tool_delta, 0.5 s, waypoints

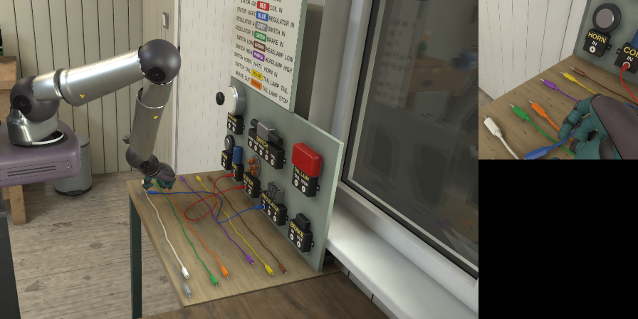R -226 700 1379, -26 90 35, 73 -5 68, 12, tips 18 28 107, 18 66 108, 6 44 74, -10 40 66, -21 39 60. Base. Camera 742, 3 39 92, 100 -7 0

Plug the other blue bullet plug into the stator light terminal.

R503499508511503475501t500499500i500500500m500500500r500500500l500500500 B500500500
